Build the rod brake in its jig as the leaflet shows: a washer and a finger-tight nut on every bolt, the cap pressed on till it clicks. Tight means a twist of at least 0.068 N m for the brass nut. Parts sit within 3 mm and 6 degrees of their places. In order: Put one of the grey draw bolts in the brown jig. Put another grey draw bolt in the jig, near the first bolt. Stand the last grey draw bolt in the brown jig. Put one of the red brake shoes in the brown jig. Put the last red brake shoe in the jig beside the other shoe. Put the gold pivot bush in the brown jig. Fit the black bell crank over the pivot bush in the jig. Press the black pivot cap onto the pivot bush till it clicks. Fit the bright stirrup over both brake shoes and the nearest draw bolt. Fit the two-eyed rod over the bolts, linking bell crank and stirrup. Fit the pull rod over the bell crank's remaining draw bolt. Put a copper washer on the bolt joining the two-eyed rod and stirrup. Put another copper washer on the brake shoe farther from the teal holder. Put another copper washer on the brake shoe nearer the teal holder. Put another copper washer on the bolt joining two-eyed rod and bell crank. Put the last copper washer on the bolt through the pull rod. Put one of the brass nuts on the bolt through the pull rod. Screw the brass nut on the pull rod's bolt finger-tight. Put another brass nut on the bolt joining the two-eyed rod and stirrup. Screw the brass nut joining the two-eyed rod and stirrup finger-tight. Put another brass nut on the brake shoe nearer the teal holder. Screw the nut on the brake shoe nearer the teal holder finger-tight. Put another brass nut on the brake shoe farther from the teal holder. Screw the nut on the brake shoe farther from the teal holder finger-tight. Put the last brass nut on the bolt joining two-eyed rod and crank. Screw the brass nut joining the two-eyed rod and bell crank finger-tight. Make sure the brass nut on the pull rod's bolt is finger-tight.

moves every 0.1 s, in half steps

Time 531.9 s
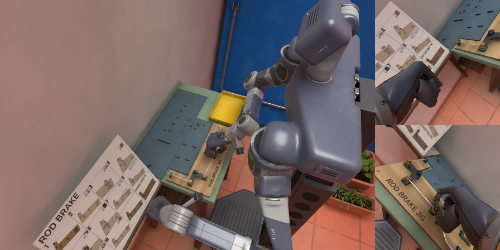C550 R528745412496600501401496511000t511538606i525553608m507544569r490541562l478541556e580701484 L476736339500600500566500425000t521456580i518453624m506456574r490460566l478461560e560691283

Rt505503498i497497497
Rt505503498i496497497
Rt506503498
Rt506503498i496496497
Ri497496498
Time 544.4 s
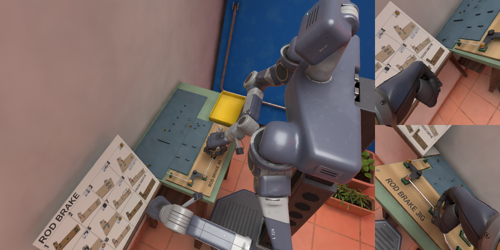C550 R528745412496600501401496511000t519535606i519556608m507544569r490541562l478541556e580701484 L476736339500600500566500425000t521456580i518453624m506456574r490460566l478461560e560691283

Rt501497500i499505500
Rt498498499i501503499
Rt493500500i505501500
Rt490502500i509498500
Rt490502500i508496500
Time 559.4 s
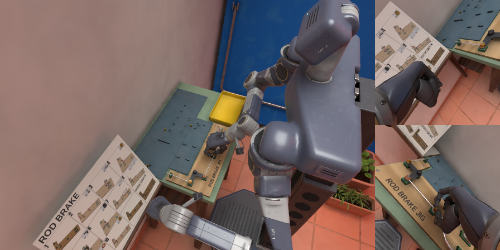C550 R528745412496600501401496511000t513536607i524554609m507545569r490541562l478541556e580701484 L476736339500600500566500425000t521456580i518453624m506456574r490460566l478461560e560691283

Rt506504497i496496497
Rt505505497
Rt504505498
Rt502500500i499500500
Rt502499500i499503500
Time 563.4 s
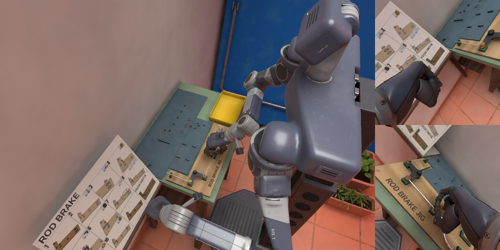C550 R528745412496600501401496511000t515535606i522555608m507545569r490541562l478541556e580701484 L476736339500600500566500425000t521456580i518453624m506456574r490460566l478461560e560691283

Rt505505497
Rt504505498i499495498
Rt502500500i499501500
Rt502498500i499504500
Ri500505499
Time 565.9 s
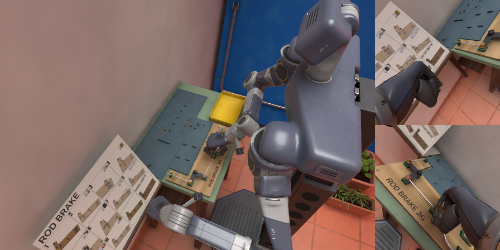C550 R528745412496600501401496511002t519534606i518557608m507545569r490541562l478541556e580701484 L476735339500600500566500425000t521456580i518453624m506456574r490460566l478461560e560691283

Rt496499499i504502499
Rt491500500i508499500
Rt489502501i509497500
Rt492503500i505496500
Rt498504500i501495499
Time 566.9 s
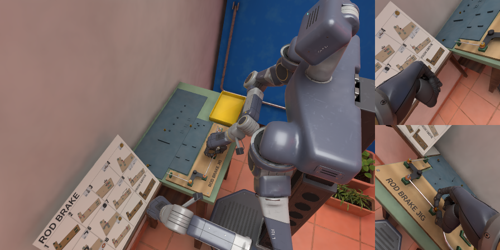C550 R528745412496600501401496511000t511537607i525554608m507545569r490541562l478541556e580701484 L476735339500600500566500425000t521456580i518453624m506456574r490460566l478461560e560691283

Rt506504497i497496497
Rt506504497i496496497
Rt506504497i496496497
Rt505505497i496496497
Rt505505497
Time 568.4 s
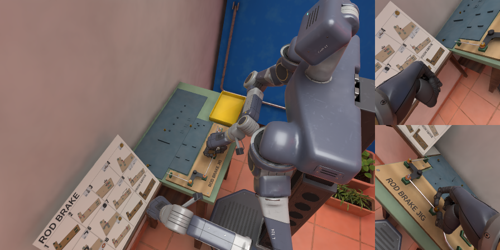C550 R528746412496600501401496511002t509534606i527557608m507544569r490541562l478541556e580701484 L476736339500600500566500425000t521456580i518453624m506456574r490460566l478461560e560691283

Rt505507499i496492498
Rt505505499
Rt505504499i497496498
hold
Rt506504498i496497497
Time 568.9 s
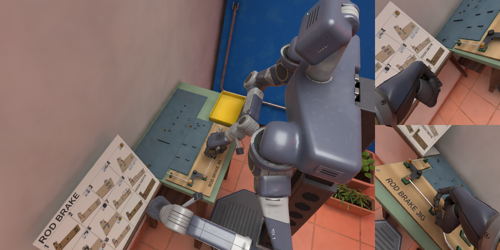C550 R528745412496600501401496511000t511537607i526553608m507544569r490541562l478541556e580701484 L476735339500600500566500425000t521456580i518453624m506456574r490460566l478461560e560691283

Ri496497497
Rt507504497i496497497
Ri497496497
Rt505504497
Rt504505497
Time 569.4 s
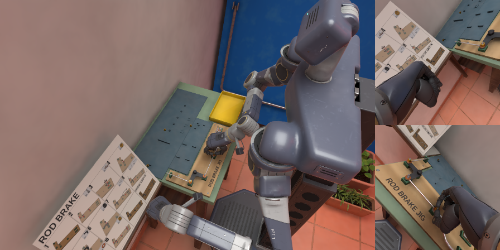C550 R528746412496600501401496511000t517535606i520556608m507544569r490541562l478541556e580701484 L476736339500600500566500425000t521456580i518453624m506456574r490460566l478461560e560691283

Rt503499500i499500500
Ri498503500
R502500499t502497500i498505500
Rt499498499i500504499
Rt495499499i505501499
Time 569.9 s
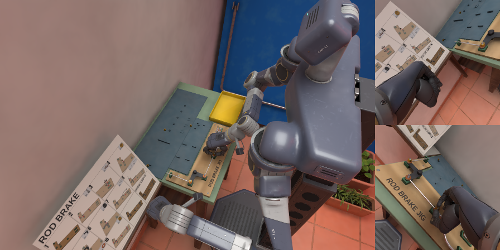C550 R528746412496600501401496511005t520533606i518560608m507545569r490541562l478541556e580701484 L476736339500600500566500425000t521456580i518453624m506456574r490460566l478461560e560691283

Rt490501500i508498500
Rt489502500i508496500
Rt493503501i504496500
Rt499505500i500495499
Rt504507499i497493498
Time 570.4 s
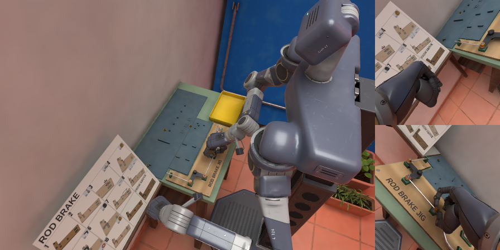C550 R528746412496600501401496511000t508535606i527556608m507544569r490541562l478541556e580701484 L476736339500600500566500425000t521456580i518453624m506456574r490460566l478461560e560691283

Rt505507498i496493498
Rt505504499
Rt506504498i497496498
hold
Rt506504497i496497497
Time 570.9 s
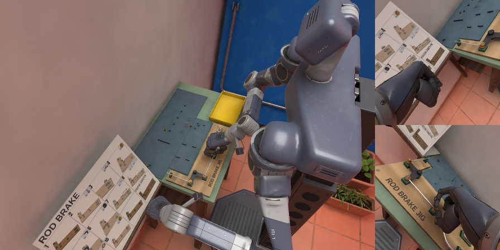C550 R528745413496600501401496511000t511536607i525554608m507544569r490541562l478541556e580701484 L476736339500600500566500425000t521456580i518453624m506456574r490460566l478461560e560691283

Rt506504497
Rt507504497i496496497
Rt506505497
hold
Rt504505498
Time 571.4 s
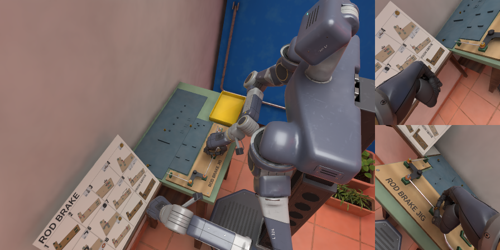C550 R528746412496600501401496511000t518535606i519555608m507545569r490541562l478541556e580701484 L476736339500600500566500425000t521456580i518453624m506456574r490460566l478461560e560691283

Rt502499500i499502500
Rt502498499i499505499
Rt501498499
Rt497499500i503503500
Rt492500500i507500500
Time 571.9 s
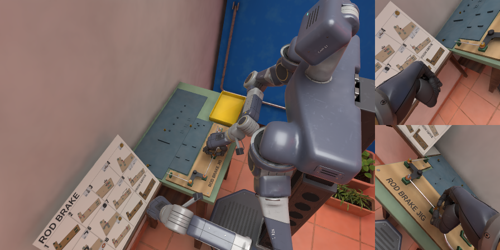C550 R528746412496600501401496511004t520533605i519560607m507545569r490541562l478541556e580701484 L476735339500600500566500425000t521456580i518453624m506456574r490460566l478461560e560691283

Rt489502500i509497500
Rt491503500i506496500
Rt497504500i502495500
Rt502506499i497493499
Rt505507499i496493498
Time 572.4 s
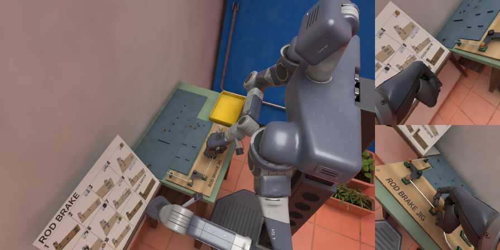C550 R528746412496600501401496511000t509536606i527556608m507544569r490541562l478541556e580701484 L476736339500600500566500425000t521456580i518453624m506456574r490460566l478461560e560691283

Rt505505499i496495498
hold
Rt505504498
Ri497496497
Rt506504497
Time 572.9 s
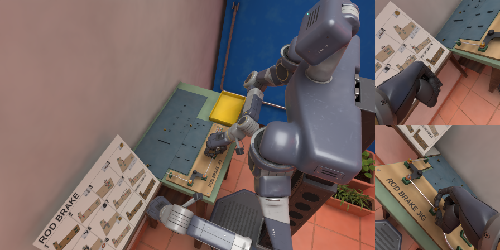C550 R528746412496600501401496511000t511536607i524554608m507544569r490541562l478541556e580701484 L476736339500600500566500425000t521456580i518453624m506456574r490460566l478461560e560691283

Rt506504497i496496497
Rt507504497i497496497
Ri497496497
hold
Rt502500499i499501499
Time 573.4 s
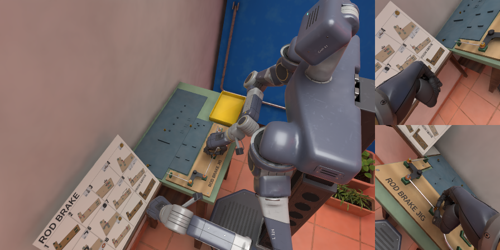C550 R528746413496600501401496511000t517535606i519556608m507544569r490541562l478541556e580701485 L476736339500600500566500425000t521456580i518453624m506456574r490460566l478461560e560691283

Rt502499499i500503499
Rt501498500i500504500
Rt499498500i502503500
Rt495500500i506501500
Rt492501500i508498500
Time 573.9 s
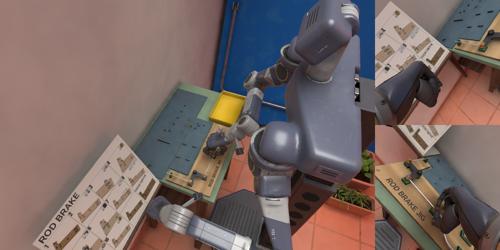C550 R528746412496600501401496511005t516533606i521560608m507545569r490541562l478541556e580701484 L476736339500600500566500425000t521456580i518453624m506456574r490460566l478461560e560691283

Rt492502500i507497500
Rt495503500i502496500
Rt501505500i499494499
Rt504507499i496493498
Rt506505499i496494498
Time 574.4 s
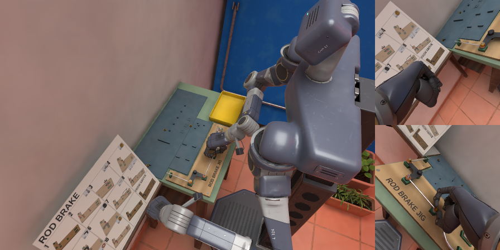C550 R528746412496600501401496511000t510537606i526553607m507544569r490541562l478541556e580701484 L476736339500600500566500425000t521456580i518453624m506456574r490460566l478461560e560691283

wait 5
Rt504504498
hold
Ri497496498
Rt500500499i499500499
Rt498499499i500502499
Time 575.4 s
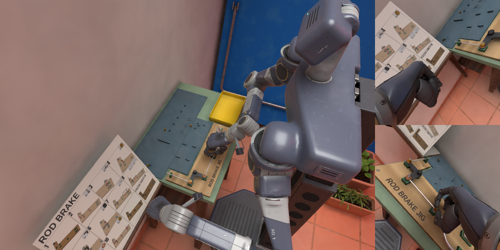C550 R528746412496600501401496511000t513536607i524554608m507544569r490541562l478541556e580701484 L476736339500600500566500425000t521456580i518453624m506456574r490460566l478461560e560691283

Rt498498499i503504499
Rt498499499
Rt498500500
Rt497501500i502500500
hold
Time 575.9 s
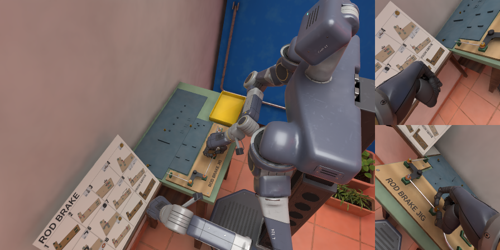C550 R528746412496600501401496511002t510534606i527558607m507545569r490541562l478541556e580701484 L476736339500600500566500425000t521456580i518453624m506456574r490460566l478461560e560691283

Ri501498500
Rt501503500i498496500
Rt504505499i496493499
Rt505507498i495493498
Rt505505499i497495498
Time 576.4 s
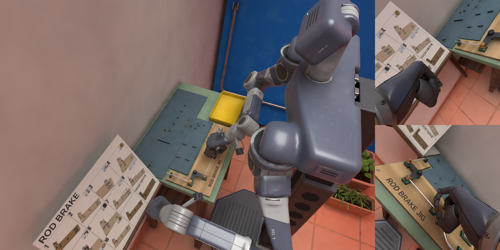C550 R528746412496600501401496511000t510537606i525553608m507544569r490541562l478541556e580701484 L476735339500600500566500425000t521456580i518453624m506456574r490460566l478461560e560691283

hold
Ri498496498
Rt504504498
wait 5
Rt502504498
Rt499501499i501500499
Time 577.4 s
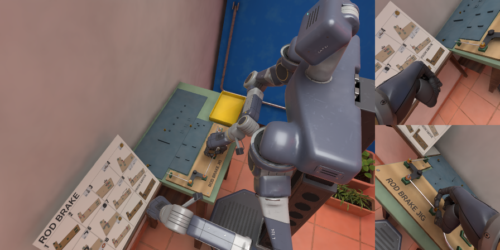C550 R528746412496600501401496511000t512536607i525554608m507544569r490541562l478541556e580701484 L476736339500600500566500425000t521456580i518453624m506456574r490460566l478461560e560691283

Rt497499499i503503499
Rt497498499
Rt501498499i500504500
Rt505498500i496504500
Rt508498500i493504500
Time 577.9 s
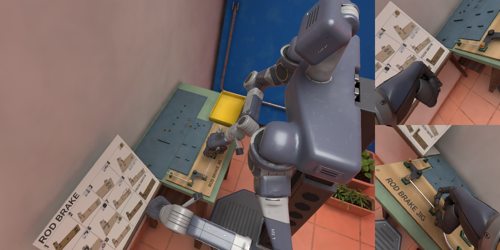C550 R528746412496600501401496511002t511534605i526558607m507544569r490541562l478541556e580701484 L476736339500600500566500425000t521456580i518453624m506456574r490460566l478461560e560691283

Rt499500500i501500500
Rt500499500i500501500m500500502r500500501
Rt502498501i495502500m500499505r500500502l500499503
Ri493503500
Rt503498501i495503500r500500502l501499503
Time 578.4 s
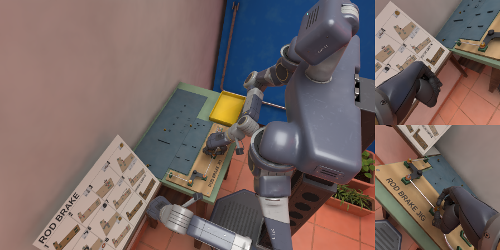C550 R528746412496600501401496511006t516532606i519562608m507544573r490541564l478540558e580701484 L476736339500600500566500425000t521456580i518453624m506456574r490460566l478461560e560691283

hold
Rr500499501
Rr500499501
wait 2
R503500501500494500500
R503500501499484498500
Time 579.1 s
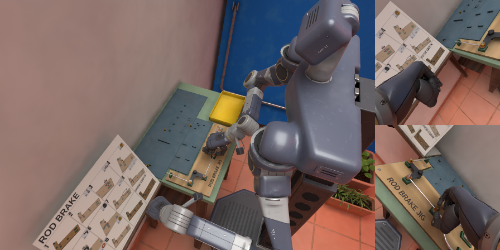C550 R528746412497600501400497507008t517531607i518563608m507543574r490540566l479539560e580701485 L476736339500600500566500425000t521456580i518453624m506456574r490460566l478461560e560691283

R501500502499474498500
R499498503498468496500
R501498502500470496500
R501498502499474498500
R503500501499480498500
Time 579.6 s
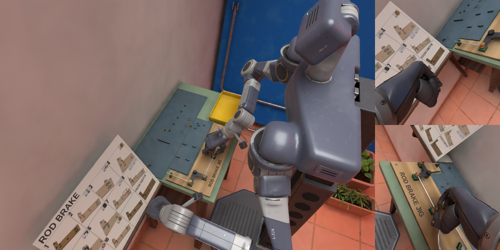C550 R528746413499600500401499483008t517531607i518563608m507543574r490540566l479539560e577691493 L476736339500600500566500425000t521456580i518453624m506456574r490460566l478461560e560691283

R503500501499488498500t500504500i500496500
R503500501500494500500t500505500i500495500
hold
Ri501495500
R500498500t501497499i501495500
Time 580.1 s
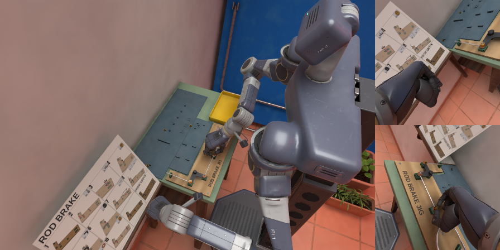C550 R528746413500600500403500477001t517535607i518558608m507543574r490540566l479539560e576689495 L476735339500600500566500425000t521456580i518453624m506456574r490460566l478461560e560691283

Rt500498499i500499499
Rt500502498i500498498m500500498r500500499l500500499
Rt500504498i500497497m500500497r500500497l500500497
Rt501505498i501496498m500500497
Rm500500497r500500497
Rm500500497r500500497l501500498
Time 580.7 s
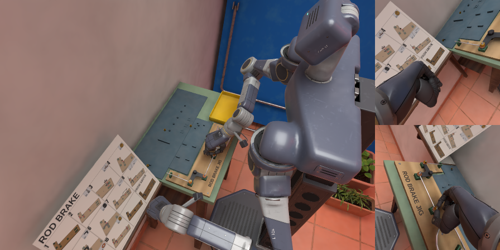C550 R528746413500600500403500477000t518535605i519556607m507544571r490540563l479539557e576689495 L476735339500600500566500425000t521456580i518453624m506456574r490460566l478461560e560691283

Rt500504499i500496499m500500497l501501498
Rm500500497r500500497l501501498
Rm500500497r500500497l500500498
Ri501496498m500500497l500500498
R503500501500504500500t501506497i501494497m500500497r499501498l500500498
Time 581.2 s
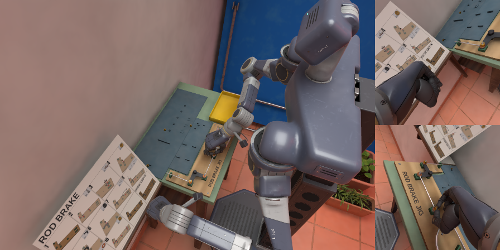C550 R528746413500600500403500477000t517535606i519556608m507544566r491540559l479540554e576689495 L476736339500600500566500425000t521456580i518453624m506456574r490460566l478461560e560691283

R503500501500518500500t501511494i502490494m500501498l500501499
R504500500500534500500t502516491i503486491l500501499
R504500500500542500500m500501499r500501499l500501499
R504500500500544500500i503485491
R504500500500544500500i503485490r500501499l500501499
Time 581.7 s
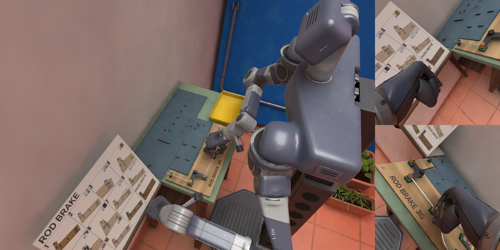C550 R528746413500600499400500507000t516536606i519556608m507545564r490541557l478541552e580700486 L476736339500600500566500425000t521456580i518453624m506456574r490460566l478461560e560691283

R504500500502542499500m500500499r500501499
R504502498502542499500
R504502498500544500500
R504500498501544502500
R504500498501542502500
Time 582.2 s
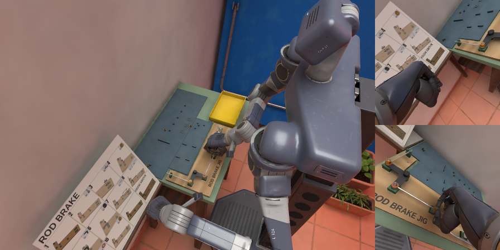C550 R528745413500600500412500547000t516535606i519556608m507545563r490542556l478542551e585711470 L476735339500600500566500425000t521456580i518453624m506456574r490460566l478461560e560691283

R502502499500542500500
R502500499500544500500
R502500499500544500500
R502500499500544500500t506516491r500501499
R504502498500542500500
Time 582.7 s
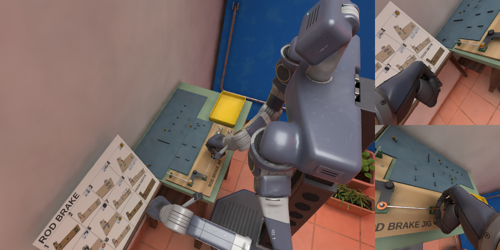C550 R529745413500600500434500576000t514535606i519556608m507545563r490542556l478542551e595719447 L476736339500600500566500425000t521456580i518453624m506456574r490460566l478461560e560691283

R504502498500542500500e572498363
R503502497501544502500
R501502497501540502500e531476384
R498500496501524502500
hold
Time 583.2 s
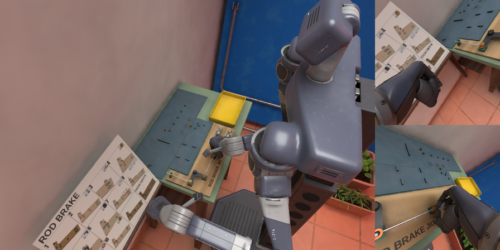C550 R530746413500600500469500595000t514536606i519556608m507545563r490543555l478542551e607716417 L477735339500600500566500425000t521456580i518453624m506456574r490460566l478461560e560691283

hold
R501500502500500500500
hold
hold
hold
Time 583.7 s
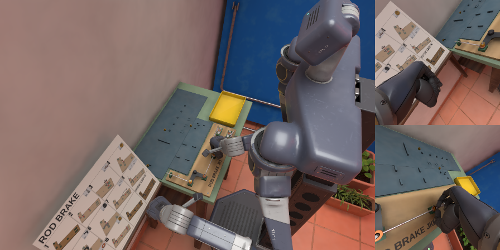C550 R530746413500600500470500596000t515536606i519556608m507545563r490543555l478542551e607715417 L476736339500600500566500425000t521456580i518453624m506456574r490460566l478461560e560691283

R503500501500500500500t507516491
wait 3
Rt505515491
Rt503507496i501493496
Rt500499500i500500501
Rt500498500i500502500
Rt500497500i500503500
Rt500496501i500504500
Rt501494500i499507499m500499503r500498502l500499502
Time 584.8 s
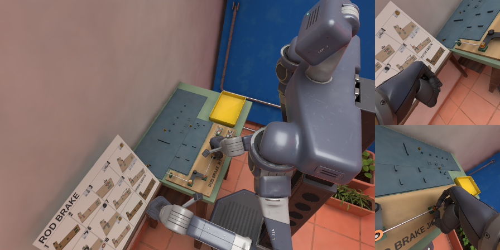C550 R530746413500600500470500595003t516533606i519559608m507545563r490543555l478542551e607715417 L476736339500600500566500425000t521456580i518453624m506456574r490460566l478461560e560691283

Rt501497500i499505500m500499506r500499503l500499503
Ri499503500m499500507r500498507l501498505
Rm499500506l500499503
Ri499500500m500500506l501498504
Rr500500502
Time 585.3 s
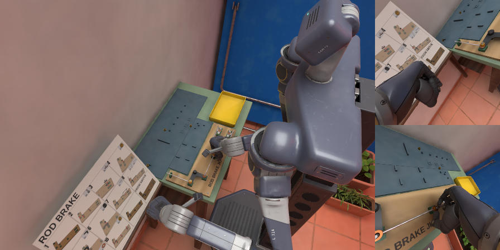C550 R530746413500600500470500595008t517530606i518563608m506544571r490540562l478540556e607715417 L476736339500600500566500425000t521456580i518453624m506456574r490460566l478461560e560691283

Rm500500502r500500502l501499503
Rm500500501r500500502
Rr500500502
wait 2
R497500499501490502500e506500504
R495500498501478502500e514500507
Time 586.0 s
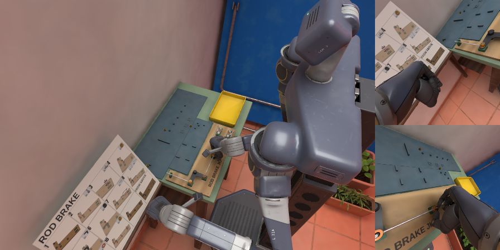C550 R530746413500600500469500595008t517530606i518563608m507544574r490540565l479539559e608715417 L476736339500600500566500425000t521456580i518453624m506456574r490460566l478461560e560691283

R497500499500468500500e522500517
R501500502500458500500e521506543
R501500502500450500500
R498498501498448501500
R497498499498448501500
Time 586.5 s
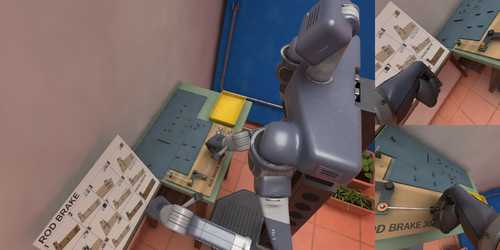C550 R528746413500600500436500577008t517530606i518563608m507544574r490540565l479539559e614717429 L476736339500600500566500425000t521456580i518453624m506456574r490460566l478461560e560691283

R500500500500448500500
R501500502501452502500
R501498502501456502500
R501500502500464500500
R501500502500472500500
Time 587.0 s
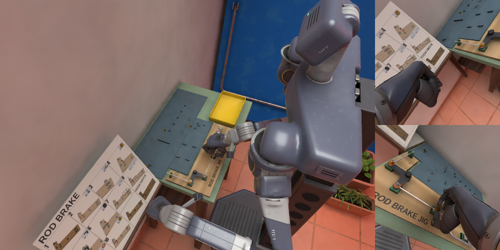C550 R528746413500600500408500539008t517530606i518563608m507544574r490540565l479539559e625713428 L476735339500600500566500425000t521456580i518453624m506456574r490460566l478461560e560691283

R501500502501480502500
R501500502501486502500t500504500i500496500
Rt501505500i501495500
Ri501495500
Rt501498500i501495500
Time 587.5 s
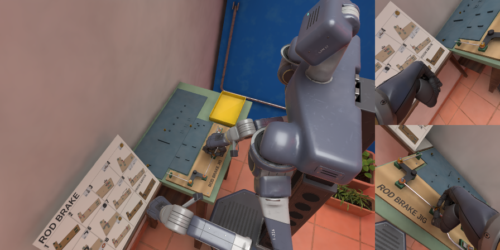C550 R528746413499600501404499528004t517533607i518560608m507544574r490540565l479539559e627712428 L476735339500600500566500425000t521456580i518453624m506456574r490460566l478461560e560691283

Ri500495500
Rt500498500i500495500
Ri501495500
Rt500502499i500499499
Rt500505498i500497498m500500498r500500498l500500498
